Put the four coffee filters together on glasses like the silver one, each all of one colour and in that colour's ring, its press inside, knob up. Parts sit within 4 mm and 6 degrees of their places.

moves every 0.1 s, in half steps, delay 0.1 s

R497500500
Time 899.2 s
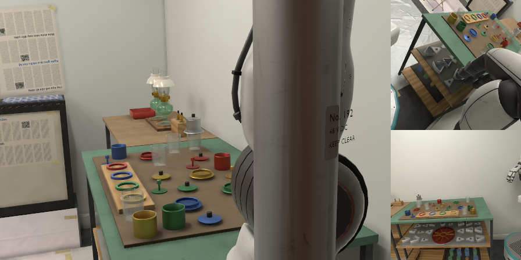C512 R601562404500600499435501576137t521485675i530648677m506649678r482650673l460647646e534454368

R492496511500498500500
R483492527500494500500
R468490548500488500500
R453486567500484500500
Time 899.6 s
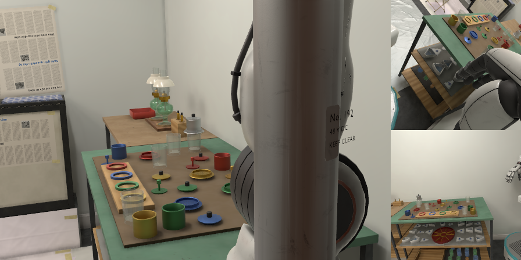C512 R597560410500600499431501572137t521484675i530648677m506649678r482650673l460647646e532454368

R441484576500482500500
R434482576502480501500
R427480576503480502500
R423480570503480502500
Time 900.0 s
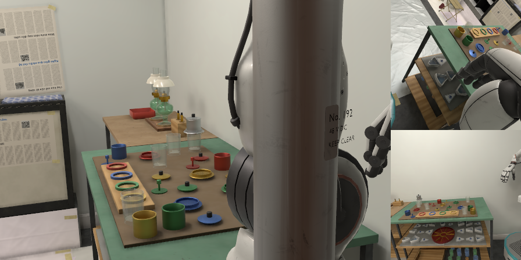C512 R584557427501600499421501561137t521484675i530648677m506649678r482650673l460647646e528454368

R418482564503480502500
R414484559503480502500
R410482554503480502500
R408482550503480502500
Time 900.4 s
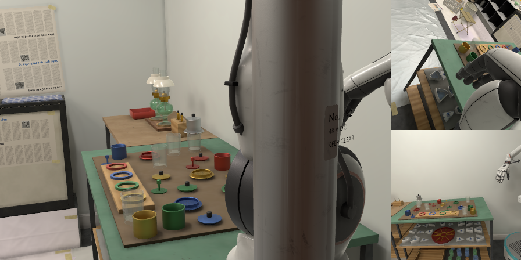C512 R566553440501600499412502548137t521484675i530648677m506649678r482650673l460647646e524454365

R405484543503482502500
R402484538502482504500
R401484533502480504500
R400484527503480502500
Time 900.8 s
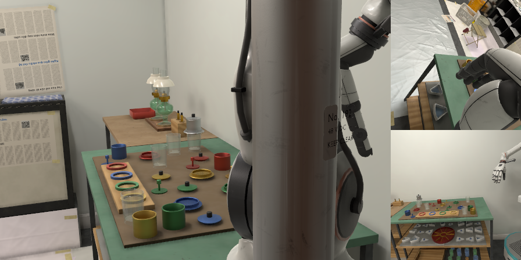C512 R545550449501600499406502535137t521484675i530648677m506649678r482650673l460647646e522454362

R398484519503480502500
R395486514502480504500
R397488507502480504500
R396488502499480504500
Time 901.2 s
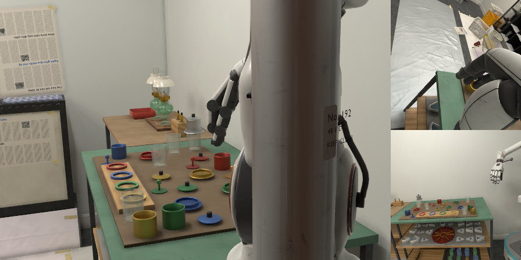C512 R523547453502600500402502520137t521484675i530648677m506649678r482650673l460647646e522454358

R396488495499482504500
R397490490502482504500
R398490481502480504500
R399490477501480506500
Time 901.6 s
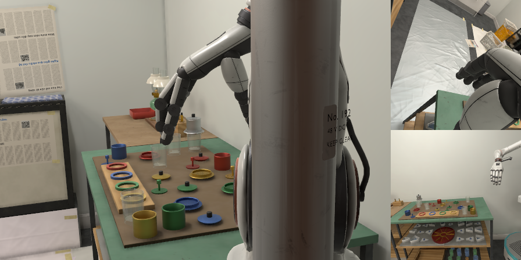C512 R500545451502600500400502505137t521484675i530648677m506649678r482650673l460647646e524455355

R400492471501482506500
R402492465499482504500
R406492460499480504500
R408494454499480504500
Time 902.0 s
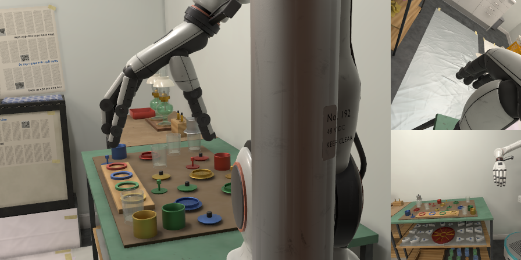C512 R478543444502600500401502490137t521484675i530648677m506649678r482650673l460647646e526455354

R409496448499482504500
R413496443499482504500
R421496439500482503500
R426496438499484504500
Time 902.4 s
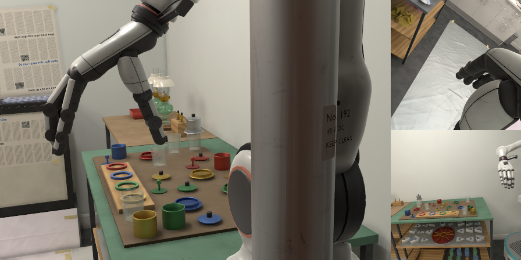C512 R459543432502600500403502476137t521484675i530648677m506649678r482650673l460647646e530455354

R441498446499486504500
R460498459499490504500
R479498475499494504500
R493498490
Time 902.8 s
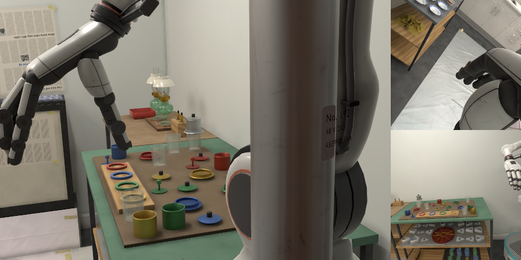C512 R449542423501600501405502468137t521484675i530649677m506649678r482650673l460647646e532455354

hold
hold
R502500501
hold
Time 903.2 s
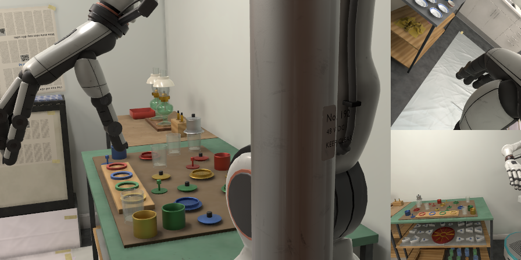C512 R449542423500600500405500468137t521484675i530649677m506649678r482650673l460647646e532455354

R502500501500486500500
R502500501500464500500
R499500502500448500500
R499500502498444499500
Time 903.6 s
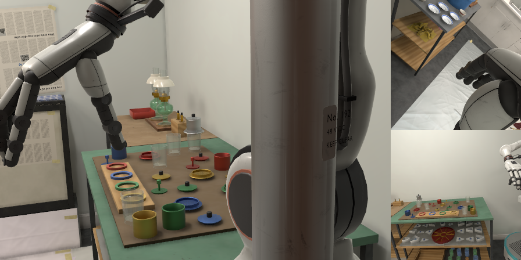C512 R449542423500600501416500446137t521484675i530649677m506649678r482650673l460647646e528454360

R500500500498460499500
hold
hold
R503498500498500499500
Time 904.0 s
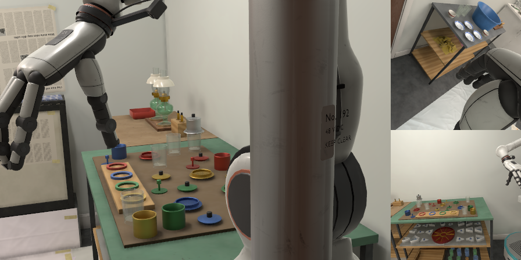C512 R448542423500600500426500432137t521484675i530649677m506649678r482650673l460647646e525454366

hold
hold
B500501496
B502505487
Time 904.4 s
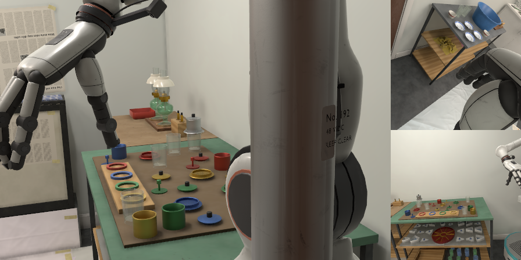C512 R449542423500600500426500432137t521484675i530649677m506649678r482650673l460647646e525454366

B503510475
B505516462
B506520451
B508523441
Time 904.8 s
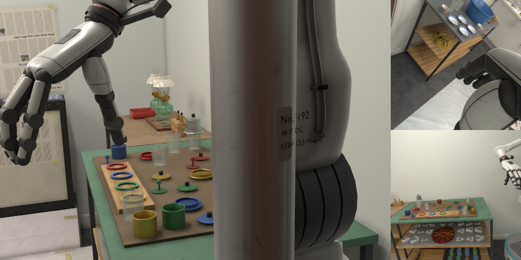C512 R451542430500600500419500441137t521484675i530649677m506649678r482650673l460647646e520454364

R500500500 B509525435
B510527429
B511529425
B511529425
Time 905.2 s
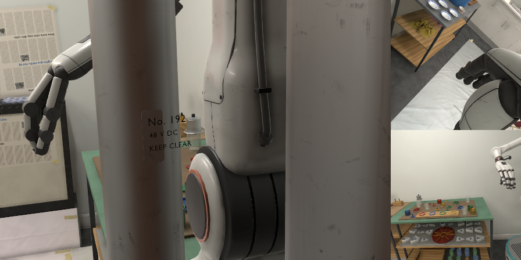C512 R457542442500600500409500459137t521484675i530649677m506649678r482650673l460647646e510454363

B510529426
B510527429
B509525436
B508522444
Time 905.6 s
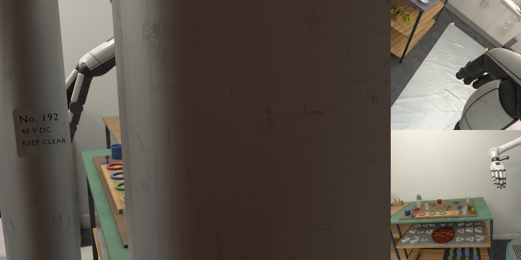C512 R465542453500600499402500480137t521484675i530649677m506649678r482650673l460647646e500454364

B506518453
B504514464
B503509476
B501504489
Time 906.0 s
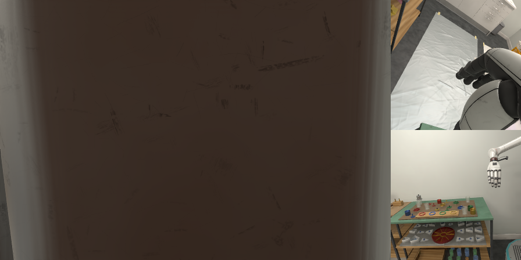C512 R470542457500600499400500491137t521484675i530648677m506649678r482650673l460647646e496454366

B499503493
B497506485
B496511472
B495516460
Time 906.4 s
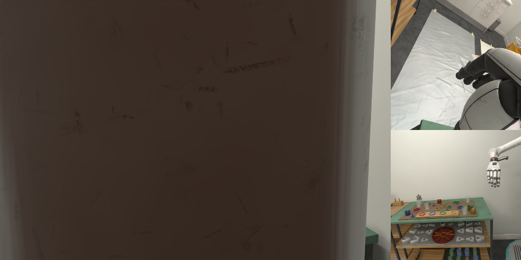C512 R473542457500600499400500496137t521484675i530649677m506649678r482650673l460647646e494454365

B493520449
B492523440
B491526433
B490528429
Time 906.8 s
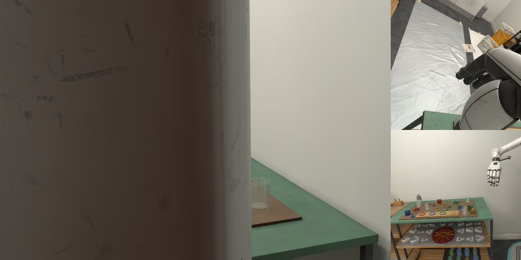C512 R482542456500600499401500514137t521484675i530649677m506649678r482650673l460647646e486454361

B490529425
B491529425
B491529427
B491527431
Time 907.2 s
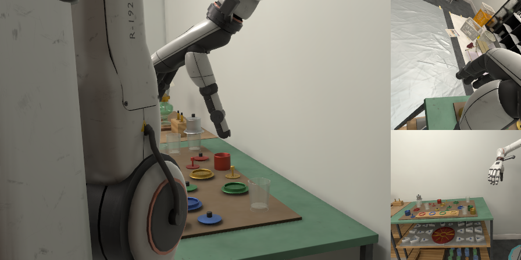C512 R494542452500600500407500536137t521484675i530649677m506649678r482650673l460647646e476454359

B492524438
B493520447
B494516457
B495512467
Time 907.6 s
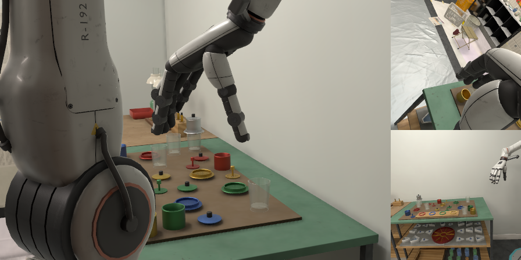C512 R501542449500600500413500550137t521484675i530649677m506649678r482650673l460647646e470454359

B497508480
B499504491
B498502492
B494504482
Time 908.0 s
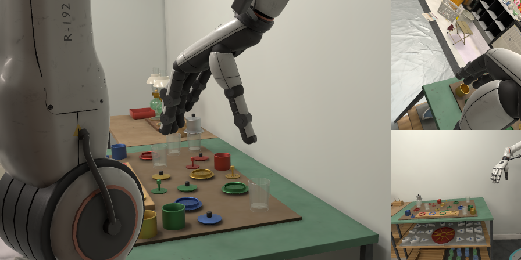C512 R504542446500600500416500555137t521484675i530649677m506649678r482650673l460647646e467454358

B489507469
B485510457
B481512447
B479513439
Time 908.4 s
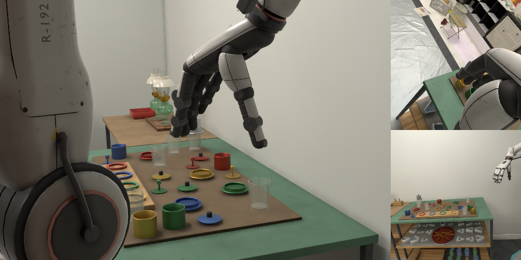C512 R509542438500600499424500565137t521484675i530649677m506649678r482650673l460647646e461454355

B477514431
B475516427
B474517425
B475517425
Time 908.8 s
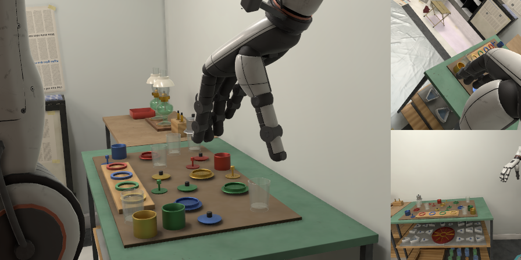C512 R515542420500600500440500580137t521484675i530649677m506649678r482650673l460647646e451454350

B476516427
B477515431
B479514437
B482512446
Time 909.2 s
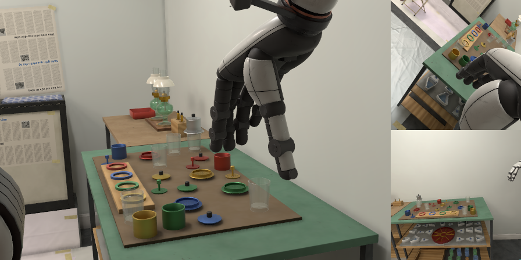C512 R518542404500600500456500590137t521484675i530648677m506649678r482650673l460647646e443454348

B485510456
B489507467
B493504479
B497501491
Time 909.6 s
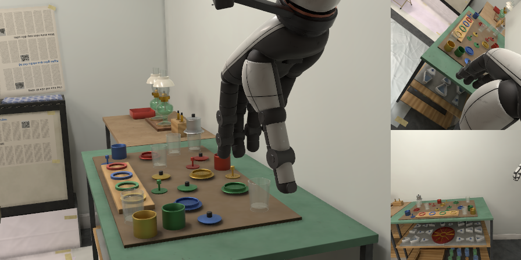C512 R518542393500600500468500595137t521484675i530649677m506649678r482650673l460647646e435454347

hold
hold
hold
hold
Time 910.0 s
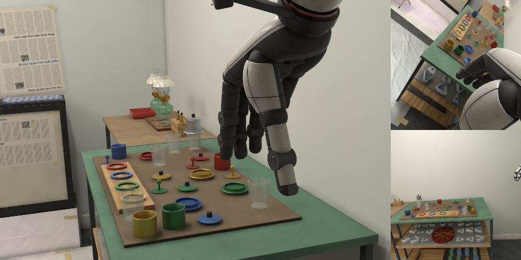C512 R518542393500600500468500595137t521484675i530649677m506649678r482650673l460647646e435454347

hold
B499505500
B496513500
B493522500
B491531500
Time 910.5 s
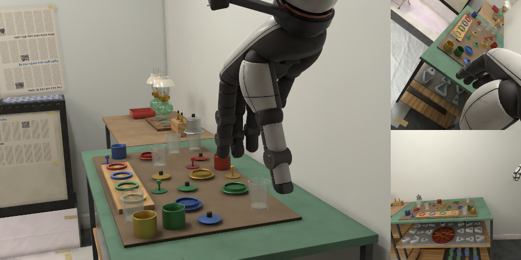C512 R515542397499600500468500595137t521484675i530649677m506649678r482650673l460647646e432454351

B489539500
B487546500
B485554500
B484561500
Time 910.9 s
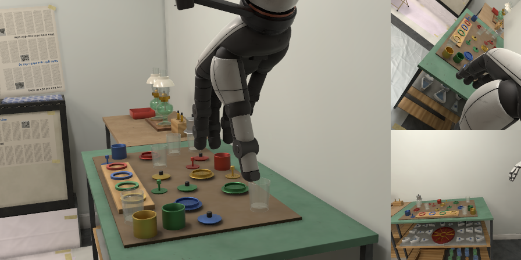C512 R505542412499600501468499595137t521484675i530649677m506649678r482650673l460647646e421454368

B483564500
B482563500
B481564500
B481563500
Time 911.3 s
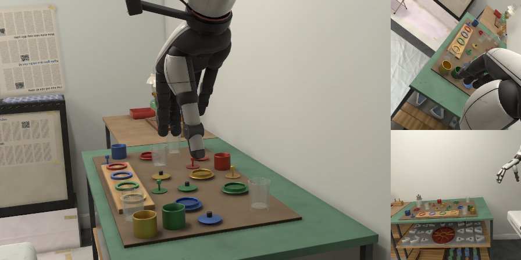C512 R488542439500600500468500595137t521484675i530649677m506649678r482650673l460647646e405454393

B481563500
B482561500
B484558500
B485554500
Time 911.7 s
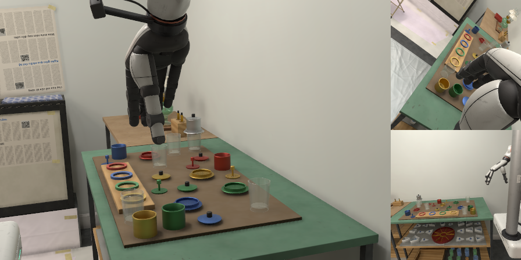C512 R473542462500600500468500595137t521484675i530649677m506649678r482650673l460647646e389454417

B486548501
B488541501
B490534500
B493526499
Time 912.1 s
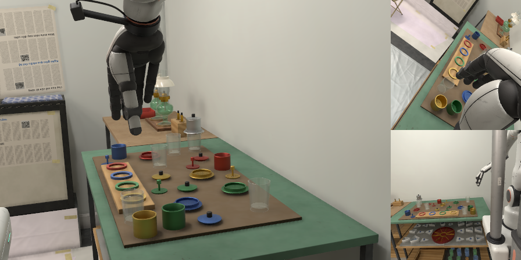C512 R462542479500600500468500595137t521484675i530649677m506649678r482650673l460647646e379454433

B495517500
B498511501
B500508500
B501511500
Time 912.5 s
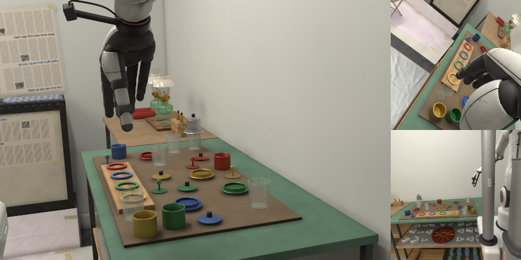C512 R460542484500600500468500595137t521484675i530649677m506649678r482650673l460647646e376454437

B500518500
B500525499
B501530499
B501536500
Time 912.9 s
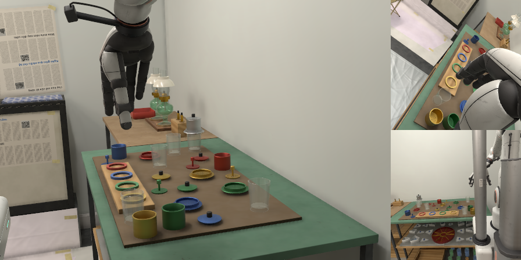C512 R457542493500600500468500595137t521484675i530649677m506649678r482650673l460647646e374454448

B501542500
B501549499
B502555499
B502560500
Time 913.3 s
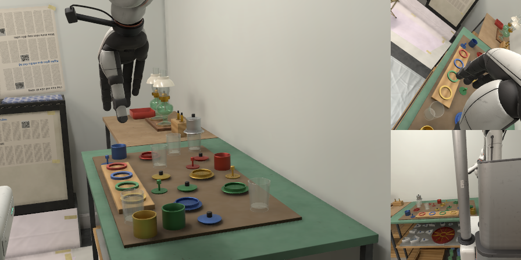C512 R452542514499600500468500595137t521484675i530649677m506649678r482650673l460647646e368454468

B501563500
B501566499
B502569499
B502571499
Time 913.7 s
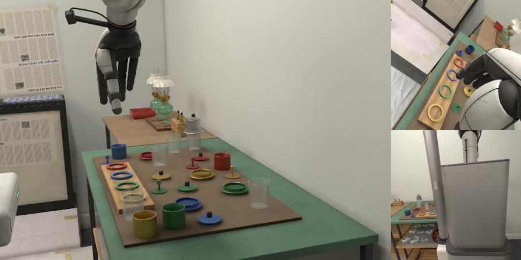C512 R444542542499600500468500595137t521484675i530649677m506649678r482650673l460647646e360454496

B502571499
B502570500
B502569500
B502568499
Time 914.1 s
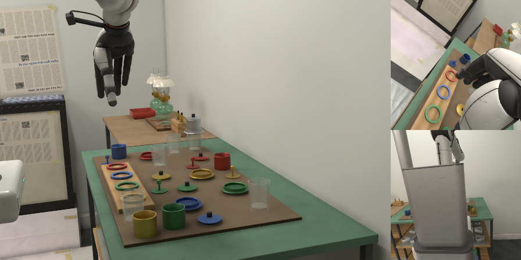C512 R436542572500600500468500595137t521484675i530649677m506649678r482650673l460647646e351454526

B501564499
B501561500
B501555500
B501551499
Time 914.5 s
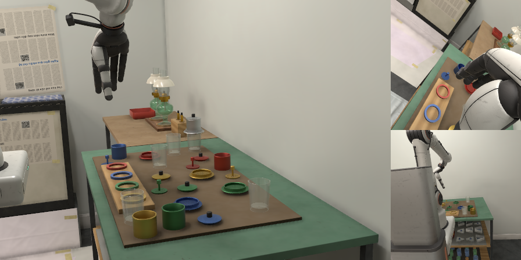C512 R429542598500600500469500595137t521484675i530649677m506649678r482650673l460647646e343454552

B501545499
B501540500
B501533500
B501526500
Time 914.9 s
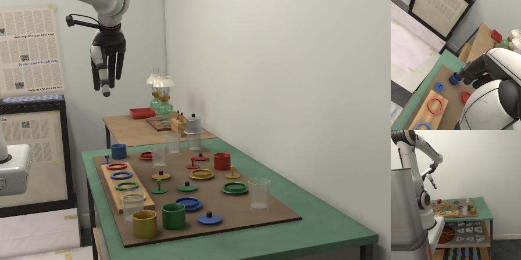C512 R425542615500600500469500595137t521484675i530649677m506649678r482650673l460647646e338454569

B500518500
B500511500
hold
hold
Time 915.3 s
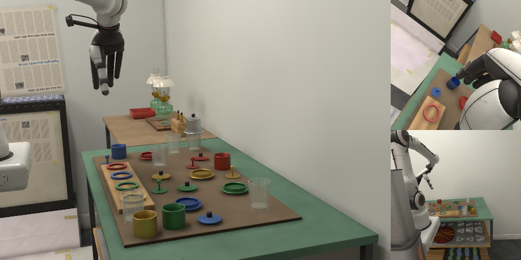C512 R423542620500600500469500595137t521484675i530649677m506649678r482650673l460647646e337454574

hold
hold
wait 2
Ri501500500r500495501
Ri502500500m501500500r500467498l501482507
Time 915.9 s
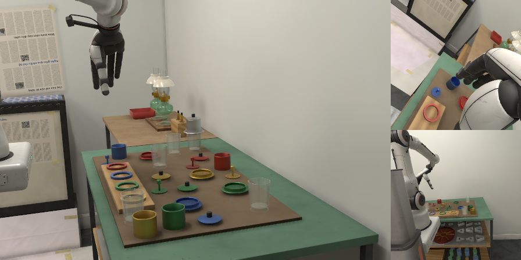C512 R423542620499600500469500595137t521484675i530649677m506649678r482650673l460647646e337454574

Ri503500500m502500500r502419471l506440505
Rm503500500r503418436l510413471
Ri502500500r503451429l507433437
Rr501488454l503474440
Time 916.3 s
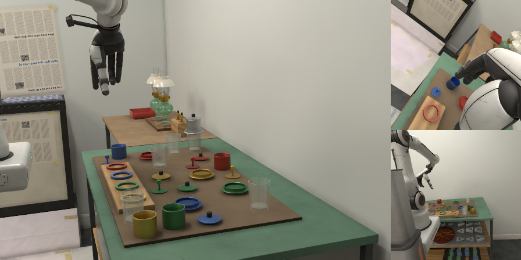C512 R423542620499600500469500595137t521484675i533648677m508649678r484560624l468565634e337454574

Rr501500483l500500468
Rr500501495l501501494
R496504502l501500497
R496512502e522510503
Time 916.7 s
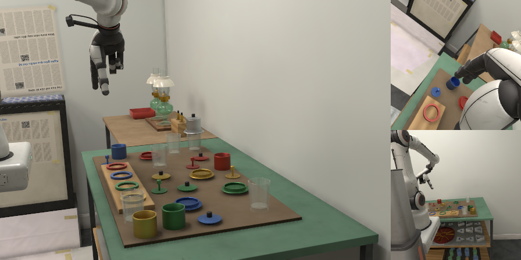C512 R423542620500600500469500595137t521484675i534648677m509649678r486557595l469555588e337454574

R497524500e522524503
R497536500e522536503
R497548500l500500499e524540505
R496554502e525540503
